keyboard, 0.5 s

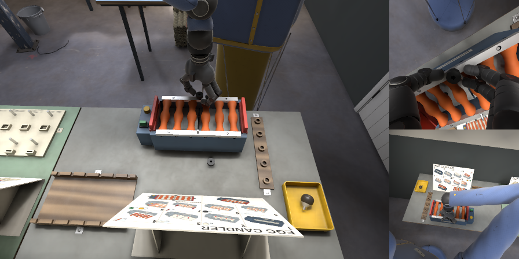R 8 620 569, 0 100 0, 80 0 -60, 37, tips 0 -31 159, 15 28 160, -15 28 160. Base. Camera 1570, -2 83 56, 100 2 0

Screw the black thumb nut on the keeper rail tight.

> q53 x1
